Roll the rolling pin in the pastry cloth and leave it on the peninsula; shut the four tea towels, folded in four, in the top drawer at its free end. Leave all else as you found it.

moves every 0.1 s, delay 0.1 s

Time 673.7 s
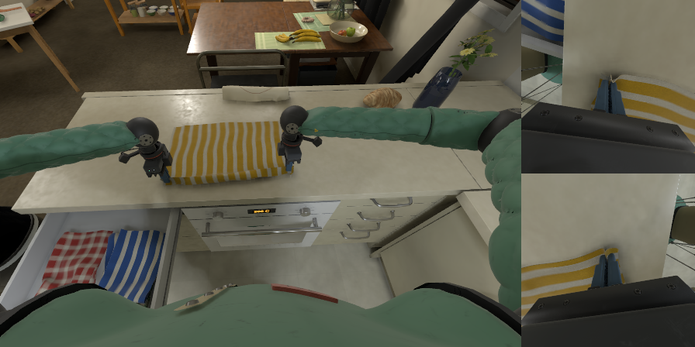C555 R525663369501600492513492401003e642586337 L413663355500600492488508599003e317576285 E500555

L501500500
hold
hold
hold
hold
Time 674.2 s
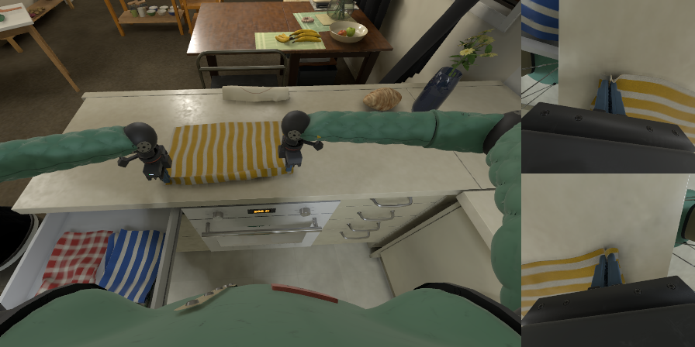C555 R525663369500600500513500401003e644586336 L413663355500600499488500599003e316575283 E500555

R502500499 L501499498
R503501499
hold
L501500499
hold
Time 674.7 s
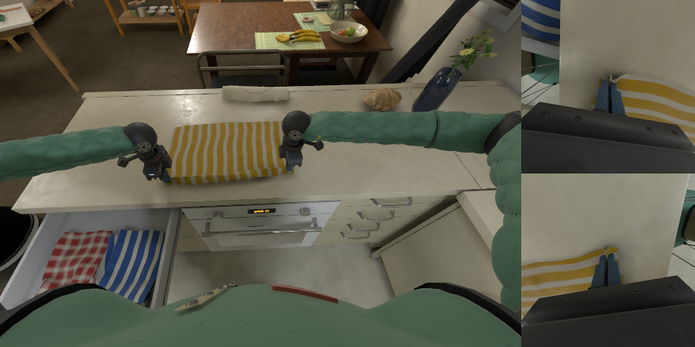C555 R525663369500600500513500401003e644586336 L413663355500600499488500599003e316575283 E500555

L501500499
hold
R501501499 L501501499
R501502499 L501502499
R502503499 L501503499
R502502499500500500510 L501502499501500500510
R502500498500500500505 L501499497501500500505
R501499496501500500509 L501498496500500500509
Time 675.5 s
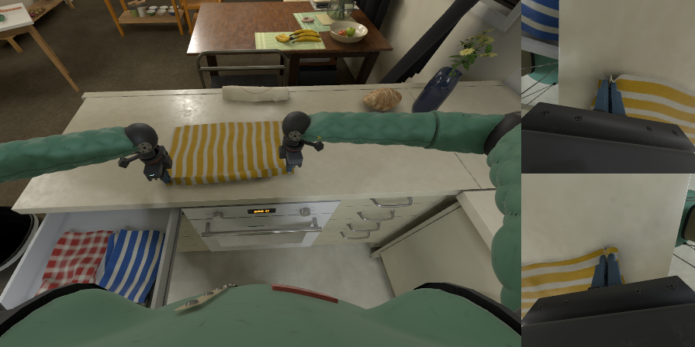C555 R525664369500600499513499401003e644586336 L413664355500600500488500599003e316575283 E500555

R501500495 L501500495
R501502496
hold
L501501499
hold
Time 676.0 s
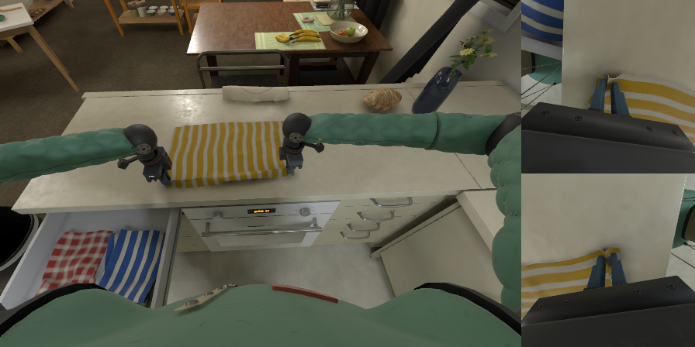C555 R525664368500600500513500401012e645587335 L413664354500600500488500599012e316575282 E500555

hold
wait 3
R501502499 L500501499
L500502499
R501503499 L501503499
R501503498500500500508 L502503498500500500508
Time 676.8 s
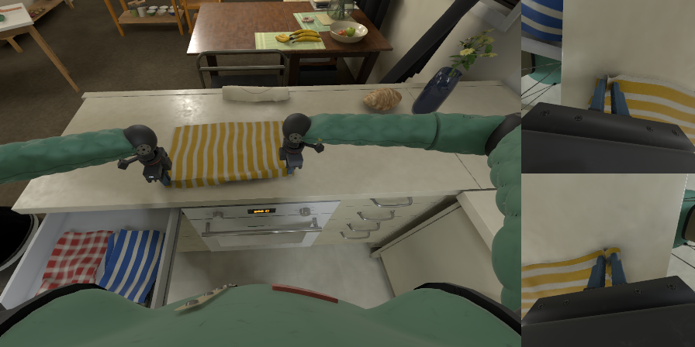C555 R525665368500600500513500401012e645587335 L413664354500600500488500599012e316576282 E500555

R501503497 L501503497
R501503495500500500516 L501502495500500500516
R501503494 L501503494
R502503494500500500508 L502503495500500500507
R502503494 L502502494
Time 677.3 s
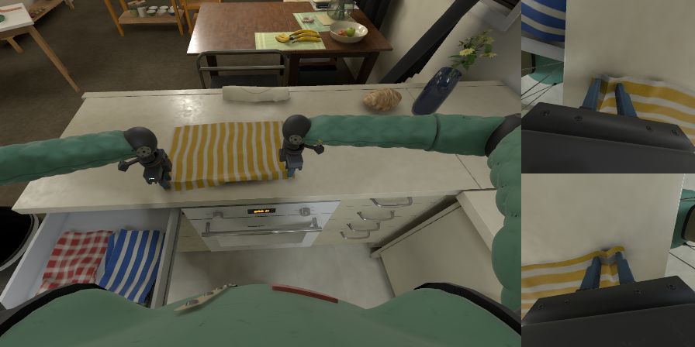C555 R525665367500600500513500401035e645587335 L413665353500600500488500599034e315576282 E500555

R502503494500500500507 L501502494500500500508
R501503494 L501502494
R501503494500500500508 L501503495500500500507
R501503494 L502502495
R502503495 L502502495
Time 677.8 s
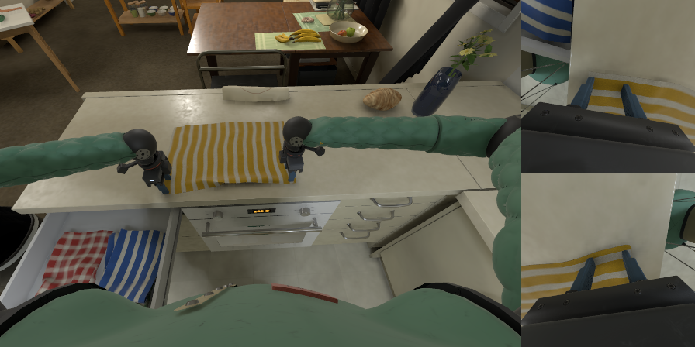C555 R526665364500600500513500401050e645587335 L413665350500600500488500599049e315575280 E500555

hold
hold
hold
R501495499 L501494499
R501486499 L501485500
R501480500 L501479500
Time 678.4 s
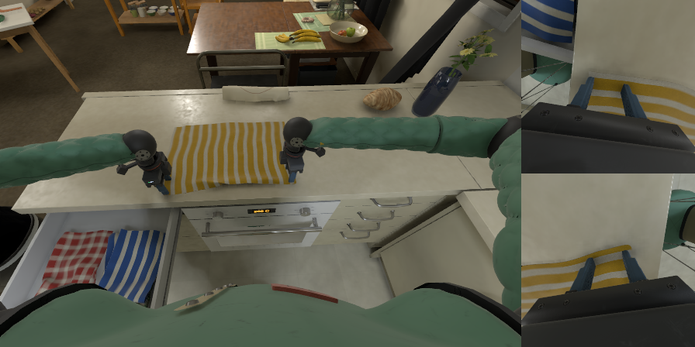C555 R526664364500600500513500401050e646587334 L413664350500600500488500599050e315575280 E500555

R501479502 L501479502
R501482514 L499482514
R500487527 L496486528
R500488536 L495488536
R499488536 L495488537
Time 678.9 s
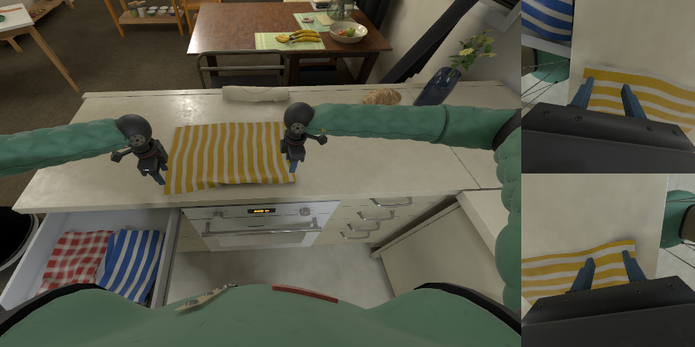C555 R526654370500600500513500401050e645583337 L412654356500600500488500599050e315573282 E500555

R499487535 L495487535
R500487534500500500503e489489512 L496487535500500500503e508498520
R500487535 L496487535e509497521
R500488533 L496488533e509497520
R500493520 L498493520e506499513
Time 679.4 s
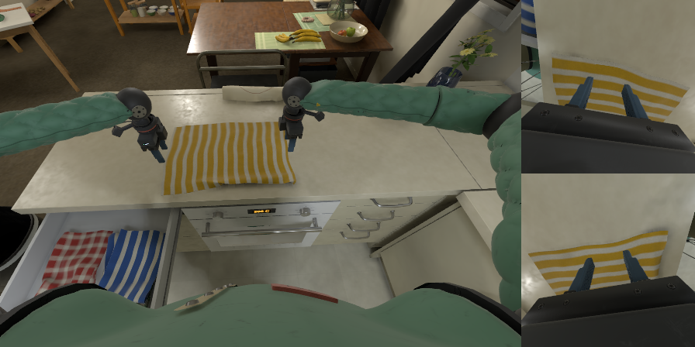C555 R525648389500600499513499401053e640578342 L409648375500600499488501599053e319572290 E500555

R501497507 L499497507501500501500e503501506
hold
hold
L501500499
hold
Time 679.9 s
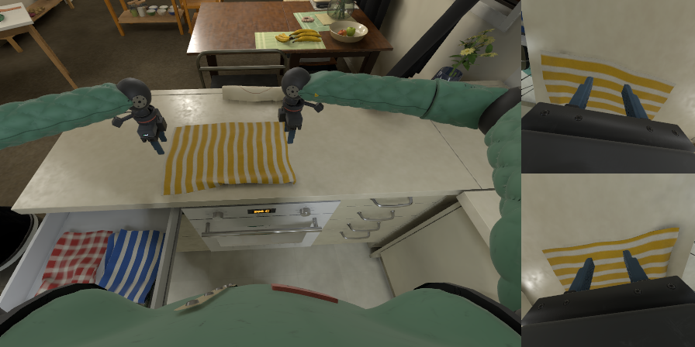C555 R524645394500600500513500401053e639576343 L408645380500600500488500599053e320571293 E500555

hold
hold
hold
R497513499501502500500 L501513501500501500500
R493526499501503500500 L500525503500503500500
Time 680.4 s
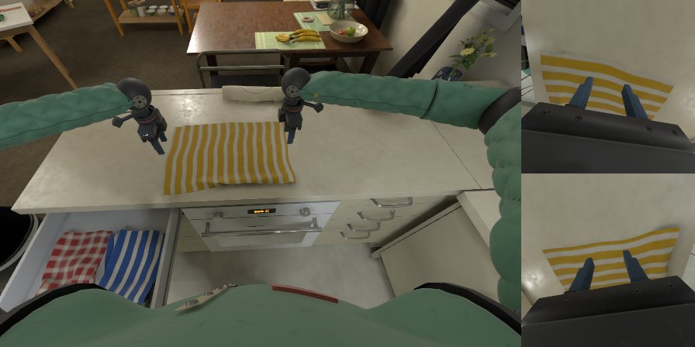C555 R524646394500600500513500401053e639576343 L408646380500600500488500599053e320571293 E500555

R491533498500504501500 L499532504500504500500
R492531499500504501500 L498530505501503500500
R495524499 L499524502
R498515499 L501515500
R501511499501500500500 L501510498500500500500
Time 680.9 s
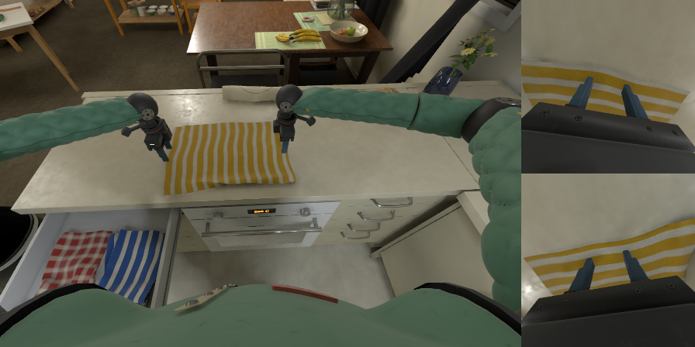C555 R520660394500600500507500400053e634584344 L407659382500600500493500600053e322577294 E500555

R501510498 L501510498
R501506499 L501506499
hold
hold
R501501499
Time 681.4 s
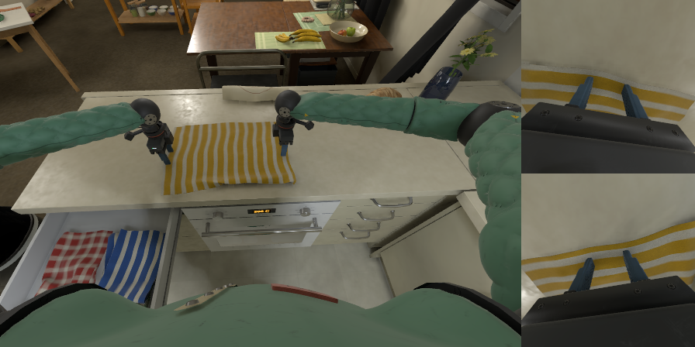C555 R520663394500600500507500400053e634586344 L407663382500600500493500600053e322578295 E500555

L501500499
R501502499 L501501499
R501502499 L501502499
R501503499 L501503499
R501503499 L501503499
R501503499 L501503499
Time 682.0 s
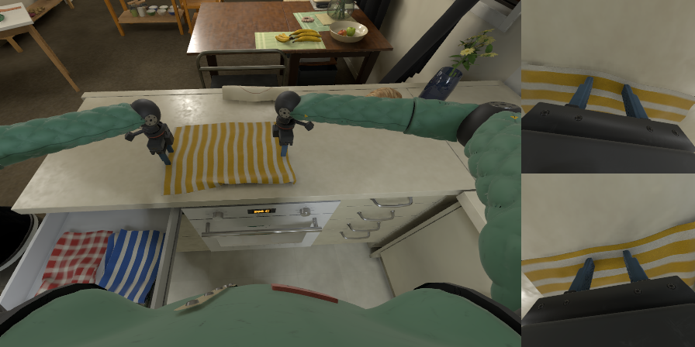C555 R520664394500600500507500400053e634586344 L407664382500600500493500600053e322579295 E500555

R501503499 L501502499
R501503499 L501503499500500500497
R501503499500500500490 L501503499500500500491
R501504499
hold
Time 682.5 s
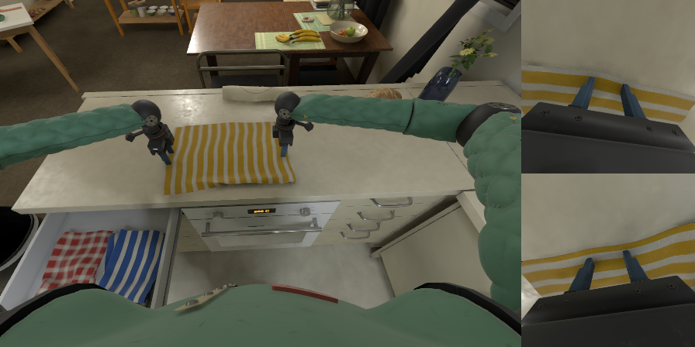C555 R520665395500600500507500400050e633587344 L407665383500600500493500600044e322579295 E500555

R501503499
R501503499500500500494 L501503499500500500493
hold
R501503499500500500492 L501502499500500500492
hold
